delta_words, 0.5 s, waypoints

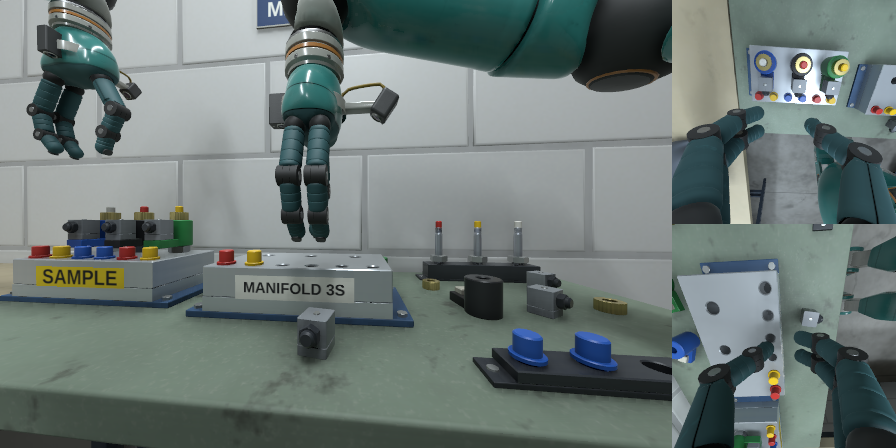R -23 0 231, -1 100 0, -10 0 -99, 22, tips 0 -20 146, 12 19 147, -12 19 147. L -357 -112 318, 1 100 1, 99 -1 -10, 44, tips 0 32 146, 12 -30 147, -12 -30 147. Base. Head 6 0. Camera 105, 0 0 100, 100 0 0

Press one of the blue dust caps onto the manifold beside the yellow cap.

R right 151 down 27 near 74 tipaway 0 open 1t500500500i500500500m500500501 L right 0 tipaway 0 open 1t500500500i500500500m500500500 B500500500 E500500
